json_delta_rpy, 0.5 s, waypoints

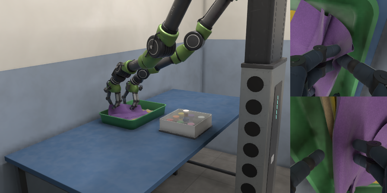R 662 -38 59, 10 23 -97, -99 6 -9, 40, tips 0 -29 146, 12 28 147, -12 28 147. L 675 83 88, 9 0 -100, 99 5 9, 0, tips 0 6 143, 12 -6 145, -12 -6 145. Base. Camera -417 1225 555, 58 -77 -26, -80 -59 -3

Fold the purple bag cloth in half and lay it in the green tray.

{"right": {"position": {"x": 0.9, "y": 0.0, "z": 0.3}, "grip": 0.17, "thumb": {"thumb_x": 0.0, "thumb_y": 9.0, "thumb_z": 0.0}, "index": {"index_x": 0.0, "index_y": -10.5, "index_z": 0.0}, "middle": {"middle_x": 0.0, "middle_y": -10.5, "middle_z": 0.0}}, "left": {"position": {"x": 0.2, "y": 0.0, "z": 0.0}, "thumb": {"thumb_x": 0.0, "thumb_y": -16.8, "thumb_z": -9.7}, "index": {"index_x": 0.0, "index_y": 14.5, "index_z": -6.9}, "middle": {"middle_x": 0.0, "middle_y": 14.3, "middle_z": -6.7}}, "base": {"forward": -0.1, "left": -0.1, "turn_left": 0.0}}
